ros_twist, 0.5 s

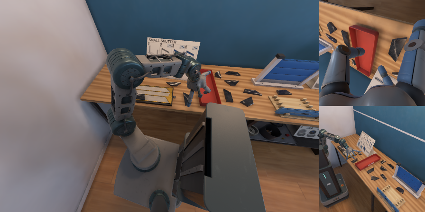R -159 -449 900, -38 -39 -84, 87 -47 -17, 60, tips 0 -40 157, 124 0 138, 0 40 157, -124 0 138. Base. Head -74 54. Camera -41 93 1402, 16 -56 -81, -96 -27 0

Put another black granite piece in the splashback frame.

twist: {linear: {x: 0.000, y: 0.000, z: 0.000}, angular: {x: 0.00, y: 0.00, z: 0.00}}
gripper: {position: 0.060}
thumb: {thumb_x: 0.000, thumb_y: 0.000, thumb_z: 0.000}
index: {index_x: 0.000, index_y: 0.000, index_z: 0.000}
middle: {middle_x: 0.000, middle_y: 0.000, middle_z: 0.000}
ring: {ring_x: 0.000, ring_y: 0.000, ring_z: 0.000}
cmd_vel: {linear: {x: -0.229, y: -0.015}, angular: {z: 0.279}}
head: {pan: 0.00, tilt: 0.00}
